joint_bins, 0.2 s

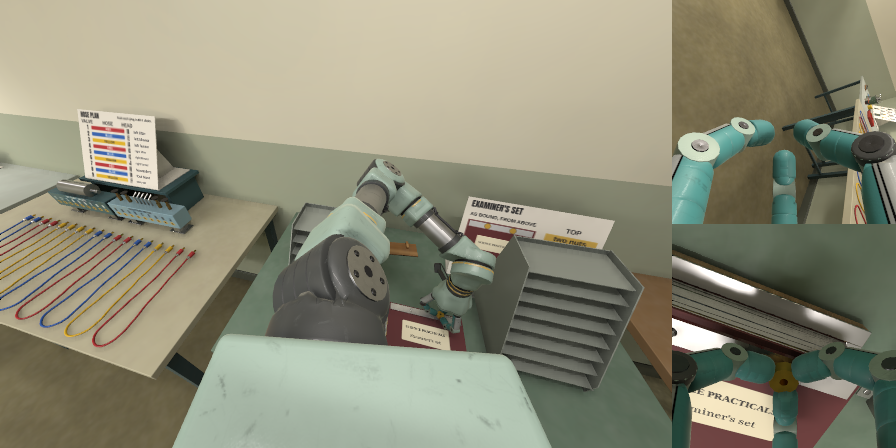R joints -47 76 -103 116 -45 -81 0, -254 -413 88, 0 1 -100, -95 33 0, 15, tips 0 -16 132, 14 7 132, -13 9 132. L joints -6 49 -32 129 -11 -61 -93, 461 286 162, 94 0 -34, 34 0 94, 17, tips 0 17 147, 14 -9 147, -15 -8 147. Torso joints 483. Base. Head -86 42. Camera 26 -85 726, 5 -74 -67, -100 -7 0

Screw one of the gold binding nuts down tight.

120 128 137 129 129 128 209 0 128 128 128 128 128 128 128 128 128 128 128 128 128 128 128 128 30 128 128 128 128 128 128 128 128 128 128 128 128 128 128 128
